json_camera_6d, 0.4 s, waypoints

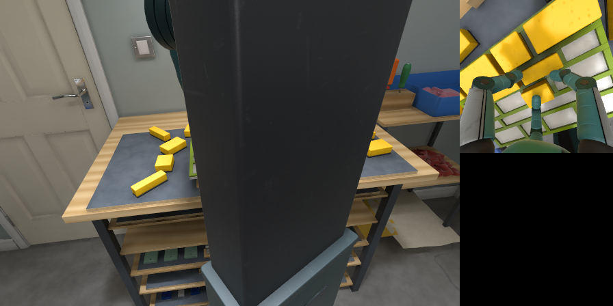R 113 -90 894, 2 69 72, 59 58 -57, 53, tips 0 -35 152, 30 17 153, -30 17 151. Base. Camera 1404, -5 -83 -55
{"arm": {"position": [0.113, -0.090, 0.894], "rotation": [0.810, -0.435, 0.394, 0.586, 0.577, -0.569], "gripper": 0.053, "thumb": [0.000, -0.035, 0.152], "index": [0.030, 0.017, 0.153], "middle": [-0.030, 0.017, 0.151]}, "base": [0.000, 0.000, 0.000]}

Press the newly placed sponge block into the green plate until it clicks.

{"arm": {"position": [0.113, -0.087, 0.896], "rotation": [0.811, -0.432, 0.394, 0.584, 0.580, -0.568], "gripper": 0.055, "thumb": [0.000, -0.035, 0.153], "index": [0.031, 0.017, 0.153], "middle": [-0.031, 0.018, 0.153]}, "base": [0.000, 0.000, 0.001]}
